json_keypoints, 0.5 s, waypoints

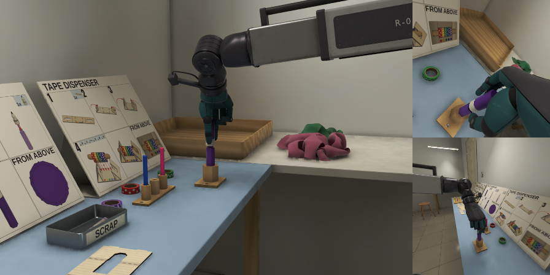R 637 -252 922, -1 0 -100, -1 -100 0, 35, tips 15 23 122, 24 72 123, 6 73 123, -8 32 78, -18 33 69. Base. Camera 516 857 1117, 12 -98 -17, -99 -12 -1
{"arm": {"points": [637.9, -253.0, 1041.8, 637.5, -225.0, 921.9, 636.7, -279.8, 921.7], "thumb": [14.9, 22.7, 121.8], "index": [23.7, 72.4, 122.8], "middle": [6.1, 72.5, 123.0], "ring": [-8.4, 31.7, 77.6], "little": [-18.1, 32.6, 69.0]}, "base": [0.0, 0.0, 0.000]}

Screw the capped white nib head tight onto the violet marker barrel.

{"arm": {"points": [635.2, -253.6, 1042.5, 611.6, -239.6, 922.5, 658.7, -268.0, 922.5], "thumb": [14.8, 22.5, 121.8], "index": [23.7, 72.9, 122.8], "middle": [6.1, 72.7, 123.1], "ring": [-8.4, 31.6, 77.2], "little": [-18.2, 32.5, 70.5]}, "base": [-0.2, 0.1, 0.000]}
